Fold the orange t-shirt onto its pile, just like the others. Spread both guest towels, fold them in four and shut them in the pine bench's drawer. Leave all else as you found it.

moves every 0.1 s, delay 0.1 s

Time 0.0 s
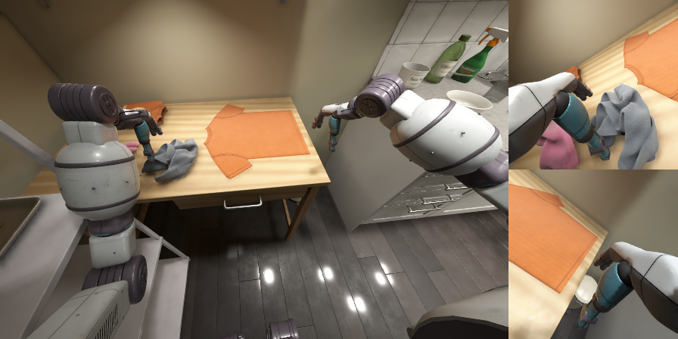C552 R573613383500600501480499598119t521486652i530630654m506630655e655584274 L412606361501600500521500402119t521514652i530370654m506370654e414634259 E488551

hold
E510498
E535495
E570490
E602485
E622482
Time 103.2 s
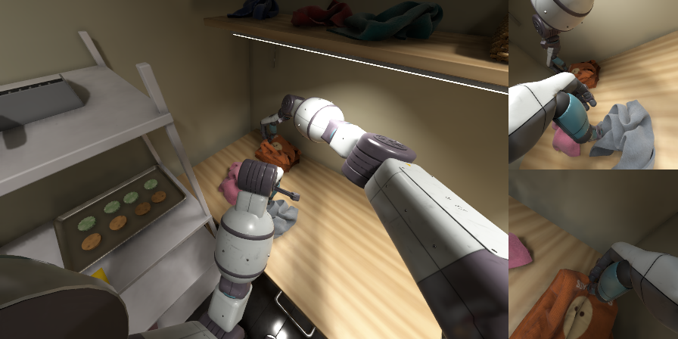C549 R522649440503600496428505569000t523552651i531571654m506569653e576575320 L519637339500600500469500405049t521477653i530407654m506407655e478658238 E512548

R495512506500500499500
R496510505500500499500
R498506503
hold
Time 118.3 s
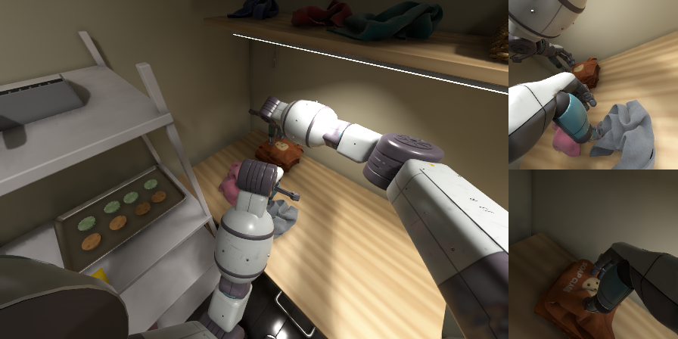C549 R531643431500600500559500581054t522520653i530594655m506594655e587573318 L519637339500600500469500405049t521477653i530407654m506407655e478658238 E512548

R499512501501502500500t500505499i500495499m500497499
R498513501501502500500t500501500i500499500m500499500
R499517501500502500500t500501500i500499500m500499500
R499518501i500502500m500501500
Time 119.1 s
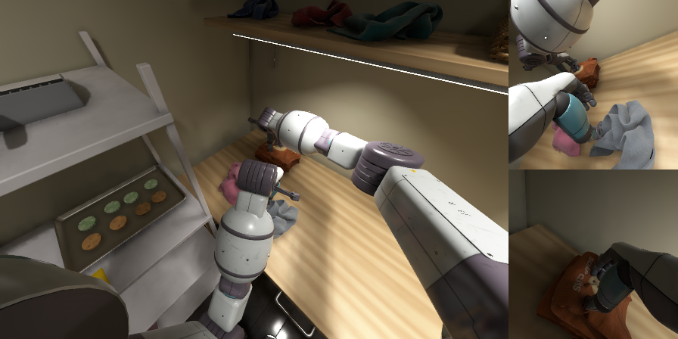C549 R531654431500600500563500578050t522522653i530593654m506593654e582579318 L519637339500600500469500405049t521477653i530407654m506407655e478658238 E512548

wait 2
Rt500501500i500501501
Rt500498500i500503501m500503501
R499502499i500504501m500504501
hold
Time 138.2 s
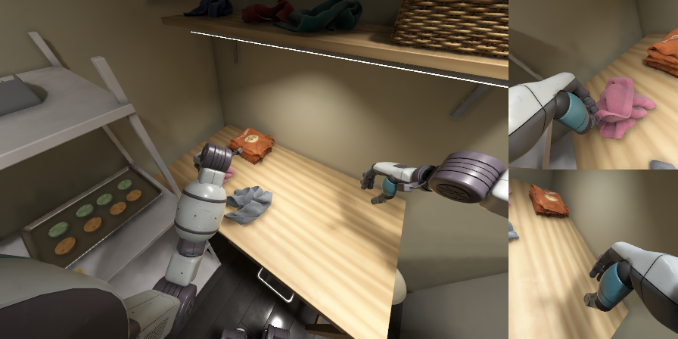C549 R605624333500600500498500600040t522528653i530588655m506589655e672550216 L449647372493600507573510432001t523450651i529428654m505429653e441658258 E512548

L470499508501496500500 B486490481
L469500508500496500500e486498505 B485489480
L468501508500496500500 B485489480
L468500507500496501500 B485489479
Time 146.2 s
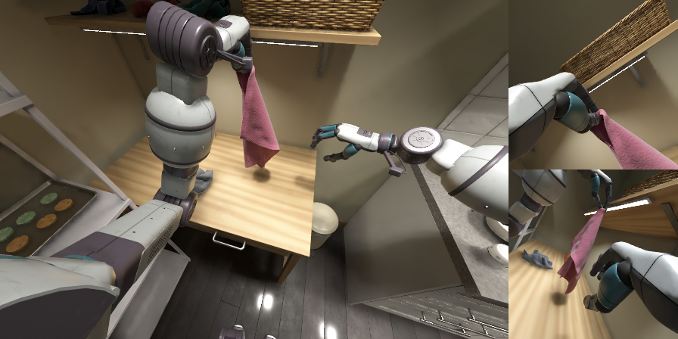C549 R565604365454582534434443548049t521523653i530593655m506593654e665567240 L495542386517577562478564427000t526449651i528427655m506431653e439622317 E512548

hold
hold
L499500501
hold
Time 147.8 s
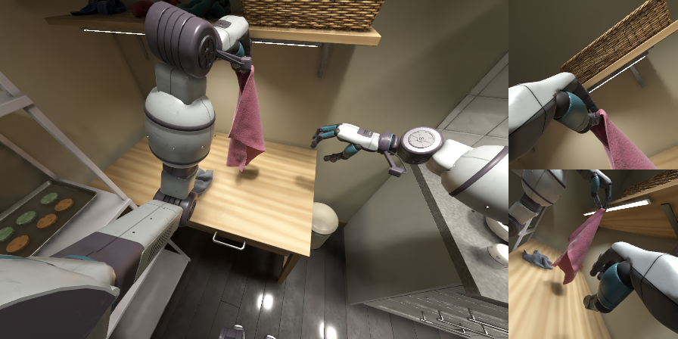C549 R565604365454582534434442548049t521523653i530593655m506593654e665567239 L495542386518577562479564427000t526449651i528427655m506431653e438622317 E512548

hold
hold
hold
hold
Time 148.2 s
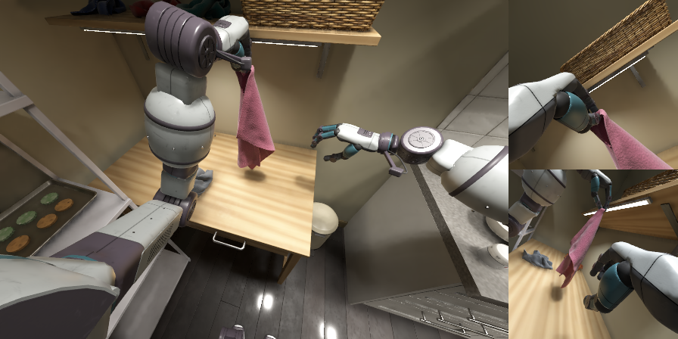C549 R565604365454582534434442548049t521523653i530593655m506593654e665567239 L495542386518576562479564427000t526449651i528427655m506431653e438622317 E512548

hold
hold
hold
hold
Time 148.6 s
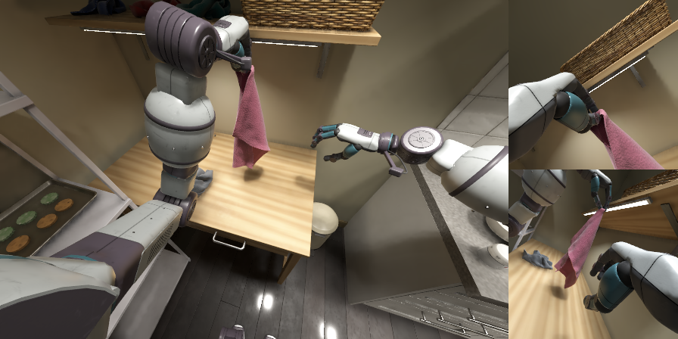C549 R565604365454582534434442548049t521523653i530593655m506593654e665567239 L495542386518576562479564427000t526449651i528427655m506431653e438622317 E512548

hold
hold
hold
hold
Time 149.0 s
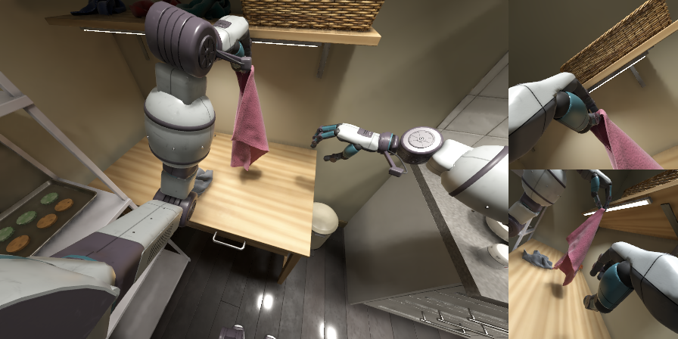C549 R565604365454582534434442548049t521523653i530593655m506593654e665567239 L495542386518576562479564427000t526449651i528427655m506431653e438622317 E512548

hold
hold
hold
hold
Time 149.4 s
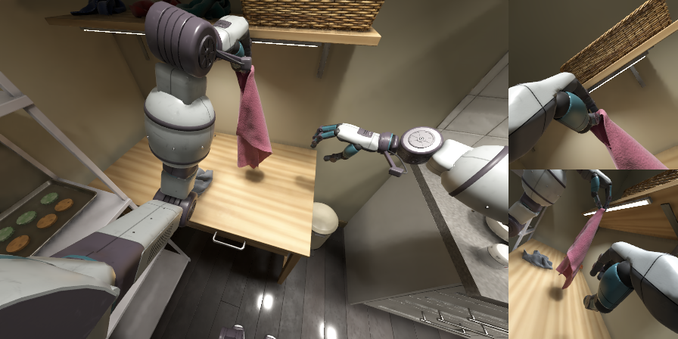C549 R565604365454582534434442548049t521523653i530593655m506593654e665567239 L495542386518577562479564427000t526449651i528427655m506431653e438622317 E512548

hold
hold
hold
hold
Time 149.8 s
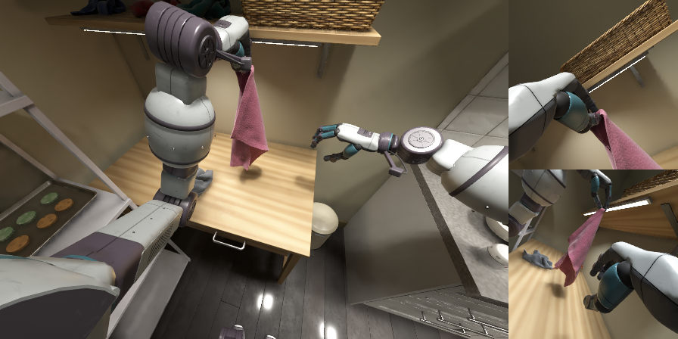C549 R565604365454582534434442548049t521523653i530593655m506593654e665567239 L495542386518577562479564427000t526449651i528427655m506431653e438622317 E512548

hold
hold
hold
hold
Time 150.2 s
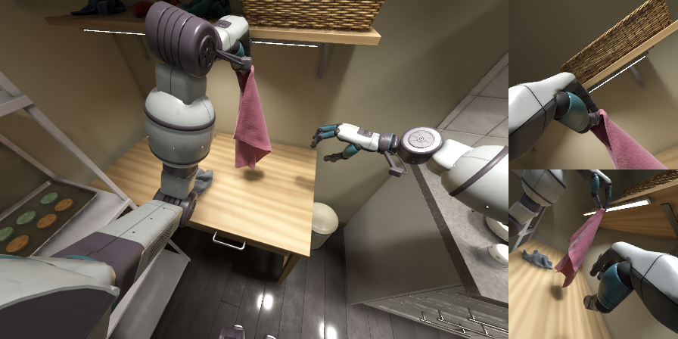C549 R565604365454582534434442548049t521523653i530593655m506593654e665567239 L495542386518576562479564427000t526449651i528427655m506431653e438622317 E512548

hold
hold
hold
hold
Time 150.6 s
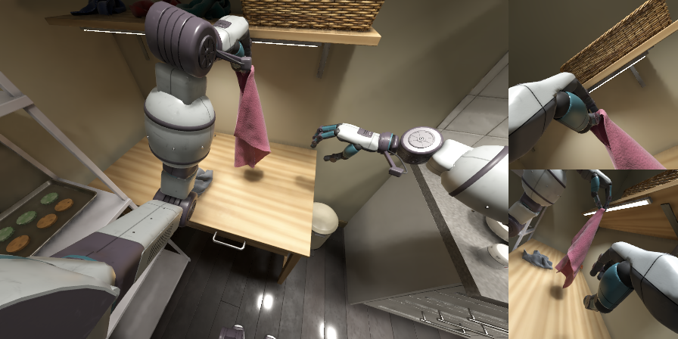C549 R565604365454582534434442548049t521523653i530593655m506593654e665567239 L495542386518576562479564427000t526449651i528427655m506431653e438622317 E512548

hold
hold
hold
hold
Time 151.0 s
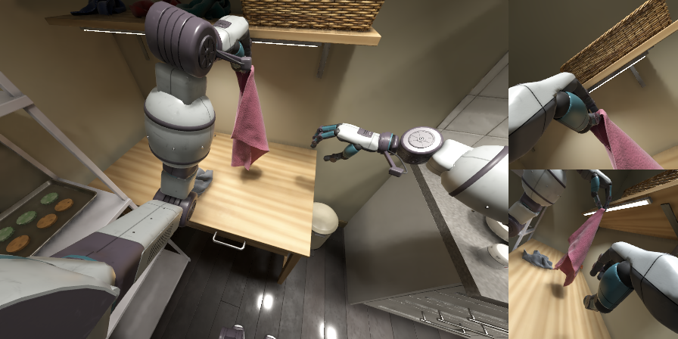C549 R565604365454582534434442548049t521523653i530593655m506593654e665567239 L495542386518576562479564427000t526449651i528427655m506431653e438622317 E512548

hold
hold
hold
hold
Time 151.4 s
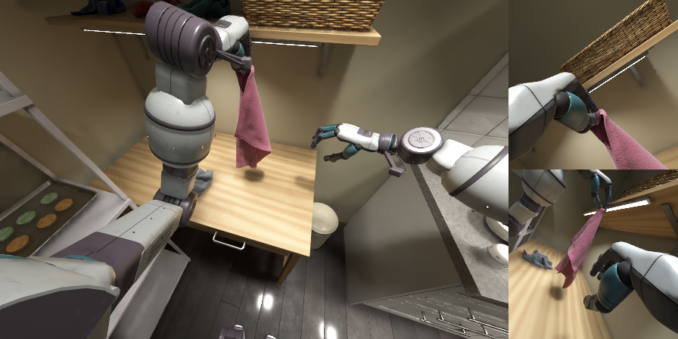C549 R565604365454582534434442548049t521523653i530593655m506593654e665567239 L495542386518577562479564427000t526449651i528427655m506431653e438622317 E512548

hold
hold
hold
hold
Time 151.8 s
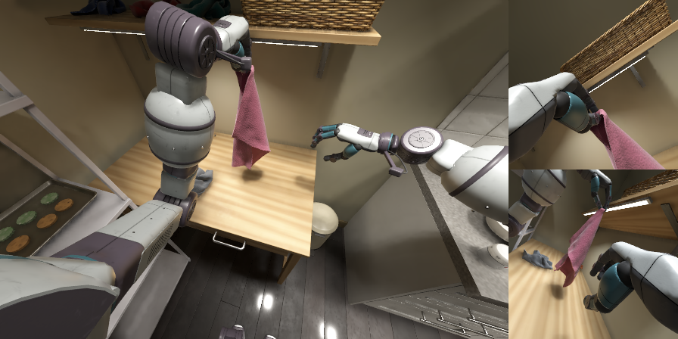C549 R565604365454582534434442548049t521523653i530593655m506593654e665567239 L495542386518577562479564427000t526449651i528427655m506431653e438622317 E512548

hold
hold
hold
hold
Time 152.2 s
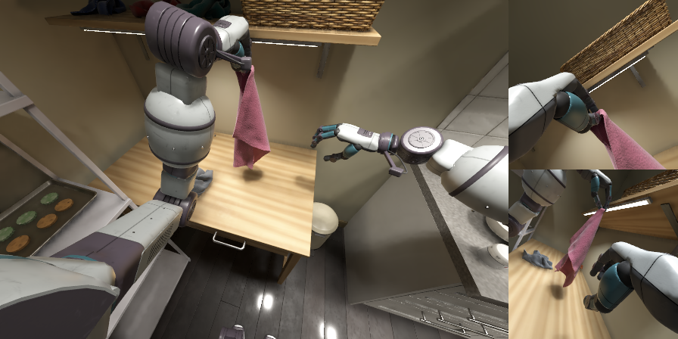C549 R565604365454582534434442548049t521523653i530593655m506593654e665567239 L495542386518577562479564427000t526449651i528427655m506431653e438622317 E512548

hold
hold
hold
hold
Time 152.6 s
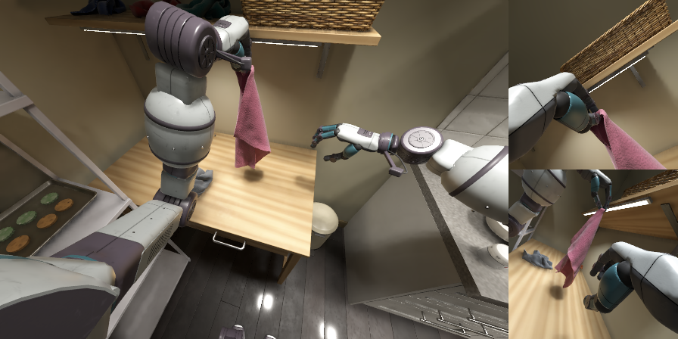C549 R565604365454582534434442548049t521523653i530593655m506593654e665567239 L495542386518577562479564427000t526449651i528427655m506431653e438622317 E512548

hold
hold
hold
hold
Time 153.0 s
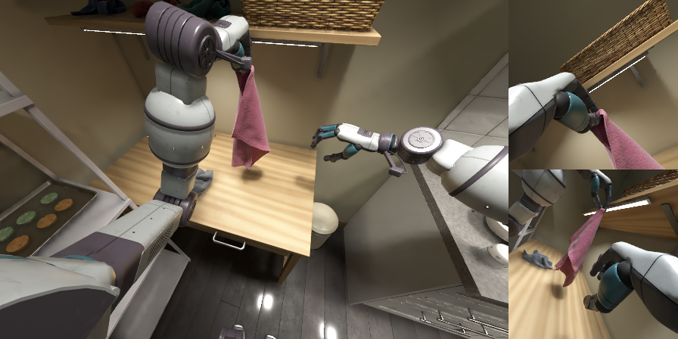C549 R565604365454582534434442548049t521523653i530593655m506593654e665567239 L495542386518577562479564427000t526449651i528427655m506431653e438622317 E512548

hold
hold
hold
hold
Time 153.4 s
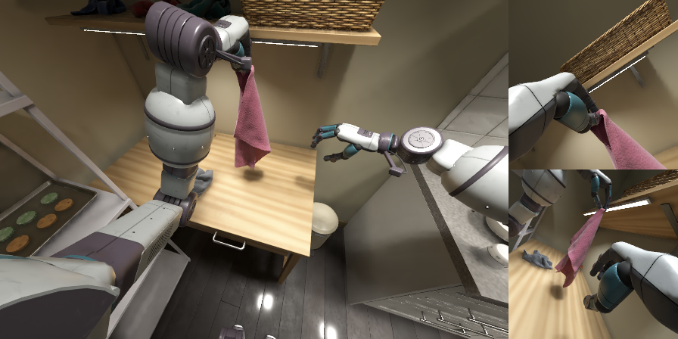C549 R565604365454582534434442548049t521523653i530593655m506593654e665567239 L495542386518576562479564427000t526449651i528427655m506431653e438622317 E512548

hold
hold
hold
hold
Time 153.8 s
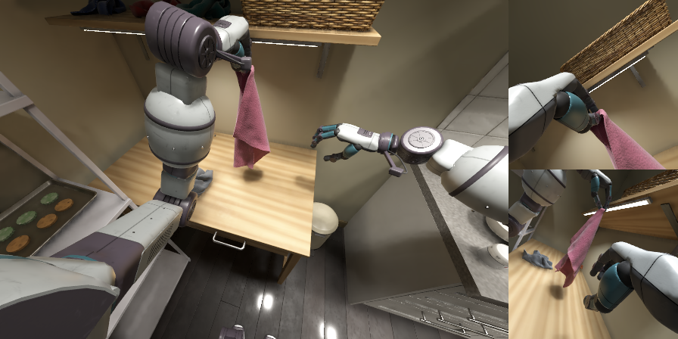C549 R565604365454582534434442548049t521523653i530593655m506593654e665567239 L495542386518577562479564427000t526449651i528427655m506431653e438622317 E512548

hold
hold
hold
hold
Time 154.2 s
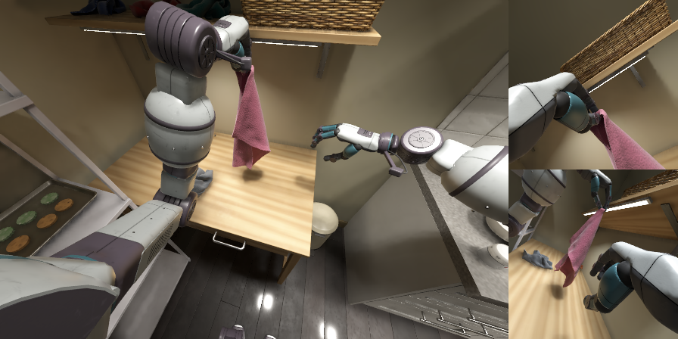C549 R565604365454582534434442548049t521523653i530593655m506593654e665567239 L495542386518576562479564427000t526449651i528427655m506431653e438622317 E512548

hold
hold
hold
hold
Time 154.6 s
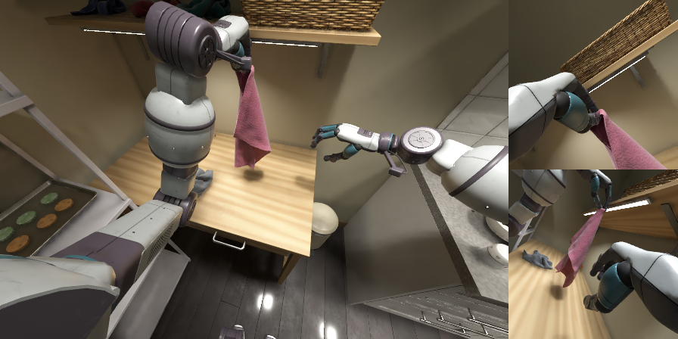C549 R565604365454582534434442548049t521523653i530593655m506593654e665567239 L495542386518577562479564427000t526449651i528427655m506431653e438622317 E512548

hold
hold
hold
hold
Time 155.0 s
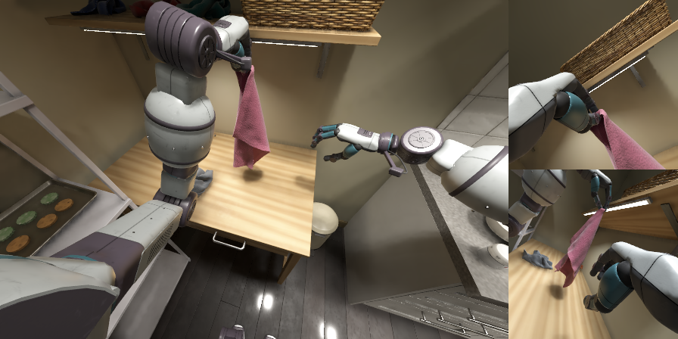C549 R565604365454582534434442548049t521523653i530593655m506593654e665567239 L495542386518576562479564427000t526449651i528427655m506431653e438622317 E512548

hold
hold
R496503496496504503500
R491506492492507506500t501501500i500499500m500499500
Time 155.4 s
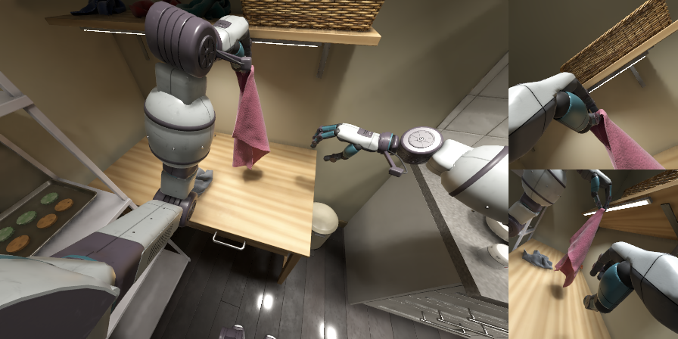C549 R565604365454582534434442549049t521523653i530593655m506593654e665567239 L495542386518577562479564427000t526449651i528427655m506431653e438622317 E512548

R487509490490509507500t501503500i500498500e503486498
R486508490491510507500t500501500
R487508491491510506500t500502500
R487509491491509506500t500505500i500497500m500498500
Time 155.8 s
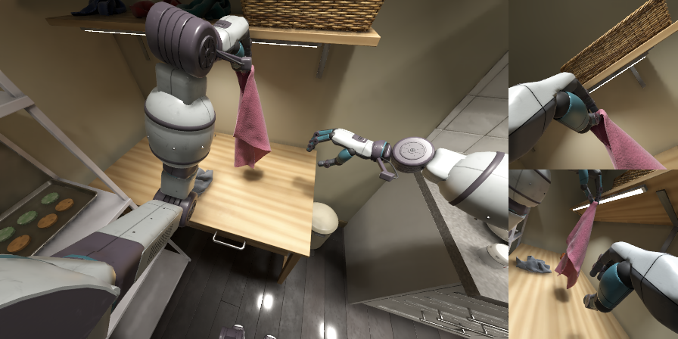C549 R559607361450581530447444564046t521525653i530591655m506592654e666563239 L495542386518576562479564427000t526449651i528427655m506431653e438622317 E512548

R490506495492507505500t500499500i500499500m500501500
R493504497494506504500t500502500i500498500m500499500
R493504497495504503500t500498500i500501500
R493504497496504503500m500498500
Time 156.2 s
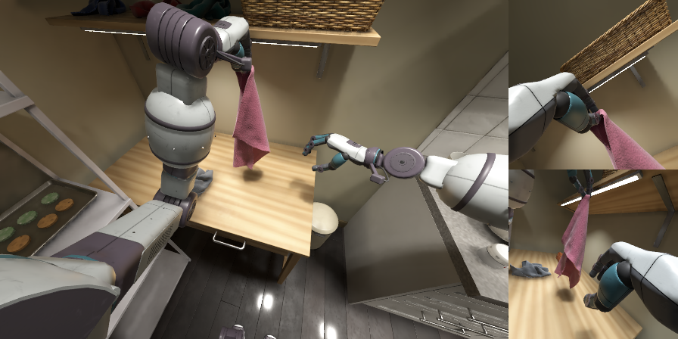C549 R555610359447580526458448574043t521526653i530589655m506592654e667554242 L495542386518577562479564427000t526449651i528427655m506431653e438622317 E512548

R492504497496504503500t500499500i500501500
R492503497495505503500t500501500
R492504497494506504500t500501500
R492506498493507504500i500499500m500499500
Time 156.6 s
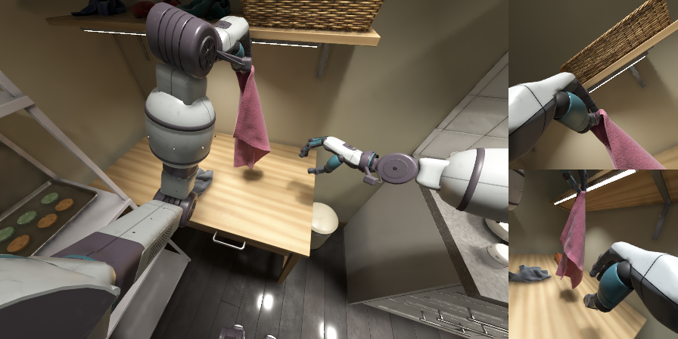C549 R552611358444579525465450580044t521526653i530590655m506590654e665540248 L495542386518576562479564427000t526449651i528427655m506431653e438622317 E512548

R490508498492508505500t500503500i500497500
R487508499491508505500t500499500i500499500m500500501
R485508500490509506500t500501500i500499500
R485509502491510507500i500501500m500499500
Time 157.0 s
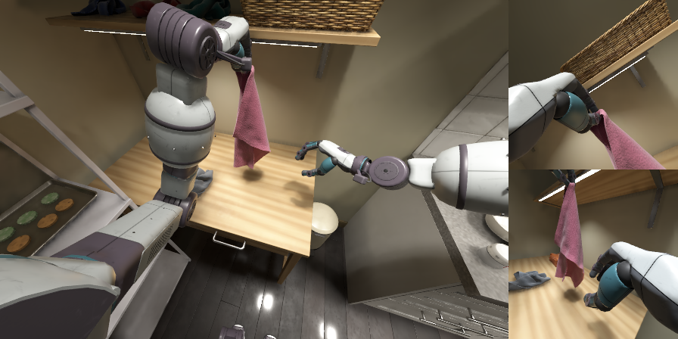C549 R547614357440577522478458588042t521527653i530588655m506590655e660527258 L495542386518576562479564427000t526449651i528427655m506431653e438623317 E512548

R485509502493512509500i500500499
R485509501495513510500i500500499
R484509501497514511500i500500501m500499500
R483509502497514511500i500500501
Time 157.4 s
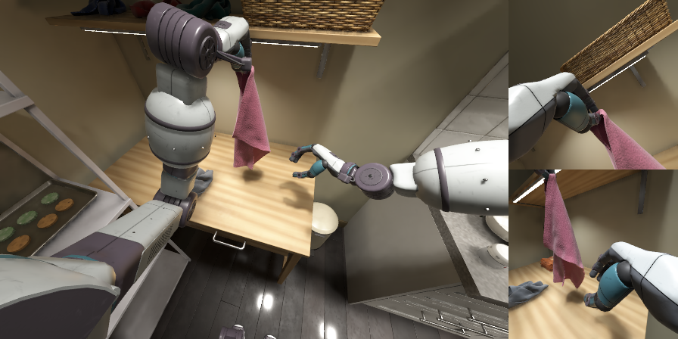C549 R542617358435572525496464593041t522527653i530588654m506589654e655525267 L495542386518577562479564426000t526449651i528427655m506431653e439622317 E512548

R482509502497514512500t500503500m500499500e492525518
R481508503497514512500t500501500e495533514
R481509503497514512500e495539513
R481508503497514512500i500499500e491535516
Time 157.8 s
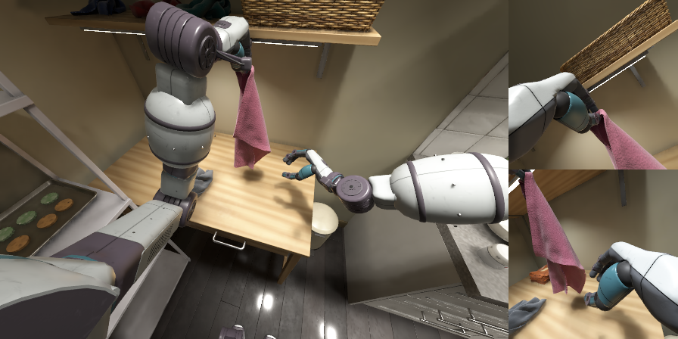C549 R533620359429561536523471593039t522529653i530588655m506588654e652534273 L495542386518577562479564426000t526449651i528427655m506431653e439622317 E512548

R481509503497514511500 L500499500
R479509503497514511500
R478509504497514512500
R477509505497514512500
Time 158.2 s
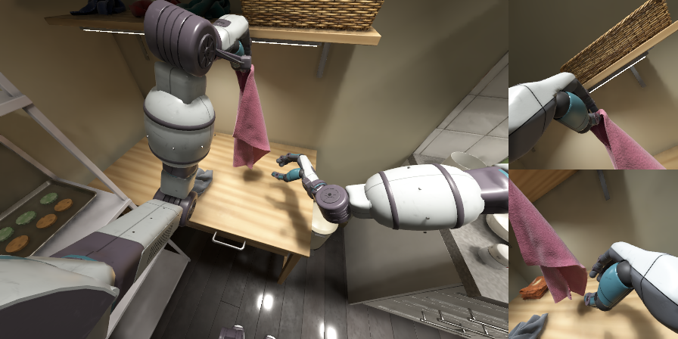C549 R526622360428552546542479589038t522529653i530587655m506588654e647546281 L495541386517576562479564427000t526449651i528427655m506431653e438622318 E512548

R477509505498514512500
R477508505497514512500e473531523
R476508505497514512500e472536519
R478506505498513510500e478542510
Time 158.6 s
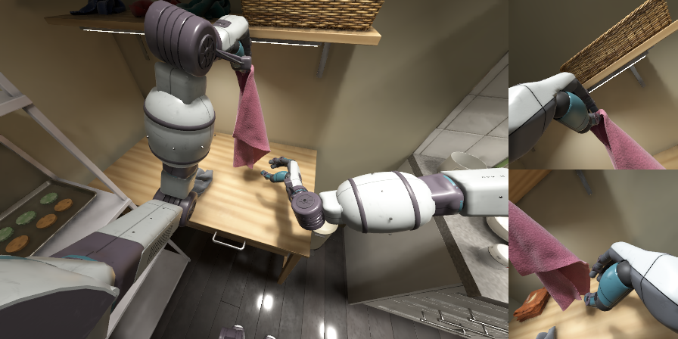C549 R516626363431541559562494578038t522529653i530587655m506588654e638560289 L495541386517577562479564427000t526449651i528427655m506431653e438622317 E512548

R487506502498508506500e488534502
hold
hold
hold
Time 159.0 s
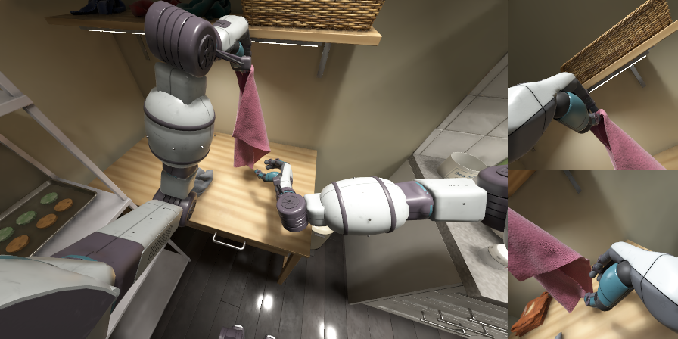C549 R512627364434538565570501572038t522529653i530587655m506588654e632571292 L495541386518576562479564427000t526449651i528427655m506431653e438622317 E512548

hold
hold
hold
hold
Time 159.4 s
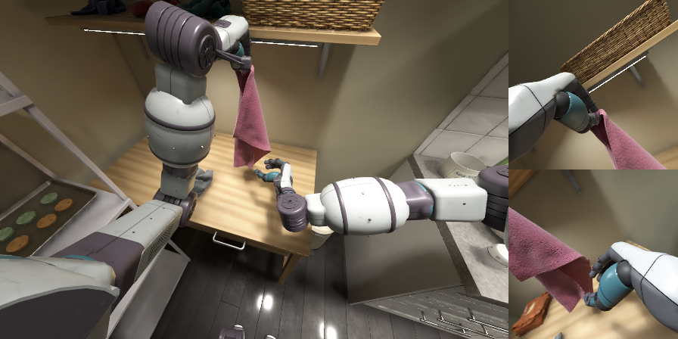C549 R512627364433537565570500572038t522529653i530587655m506588654e632571292 L495542386518577562479564427000t526449651i528427655m506431653e438622317 E512548

hold
R500500500
hold
hold
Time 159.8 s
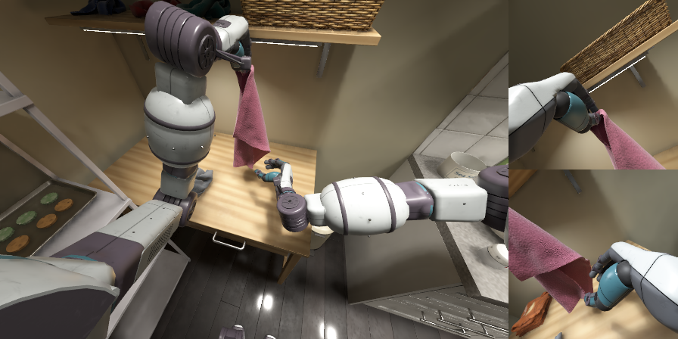C549 R512627365433537565570500572038t522529653i530587655m506588654e632571292 L495542386518576562479564427000t526449651i528427655m506431653e438622317 E512548

hold
hold
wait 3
R499501501
R495503505
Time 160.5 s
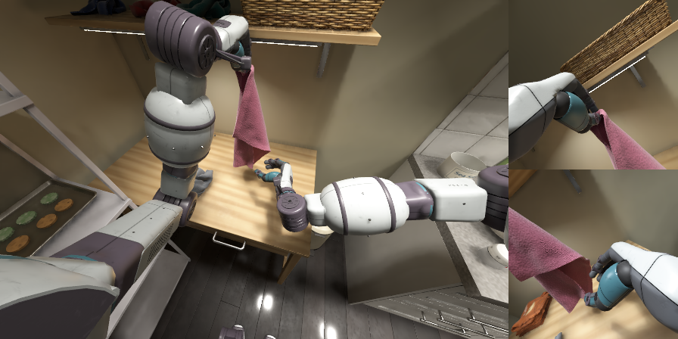C549 R512627365433537564570500572038t522529653i530587655m506588654e632571292 L495542386518576562479564427000t526449651i528427655m506431653e438622317 E512548

R490506509e491512504
R486507512e489518503
R487508513e489519502
R487506513e488516503
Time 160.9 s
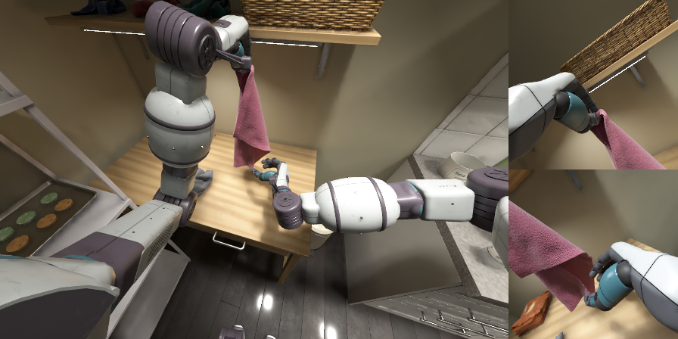C549 R508629368433538564570501572038t522529653i530587655m506588654e629575293 L495542386518577562479564426000t526449651i528427655m506431653e438622317 E512548

R487507512e488516504
R487507512e487516504
R487508512e487514504
R486507512e486512505
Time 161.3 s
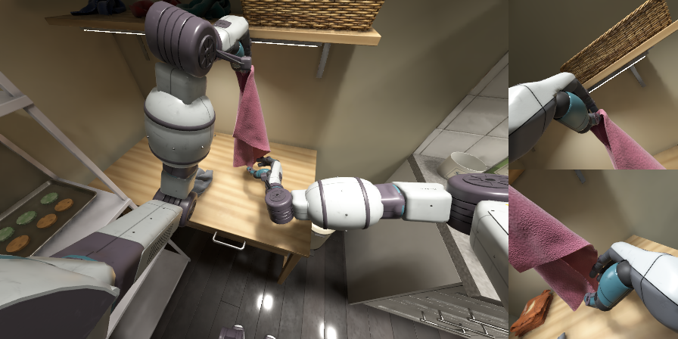C549 R503632373433538564570501572038t522529653i530587655m506588654e624582295 L495542386518577562479564426000t526449651i528427655m506431653e438622317 E512548

R487507511e487511504
R492505507
hold
hold
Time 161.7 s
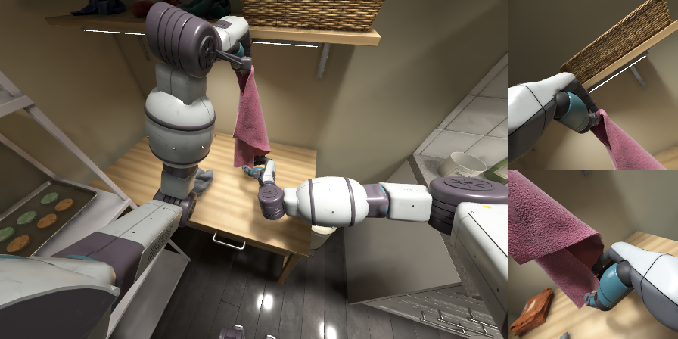C549 R498635377433538564570500572038t522529653i530587655m506588654e620586296 L495542386518577562479564427000t526449651i528427655m506431653e439622317 E512548

Rt500501500i500498500m500498500
Rm500499500
Rt500506499i500495499m500498499
Rt500502500i500499500m500499500
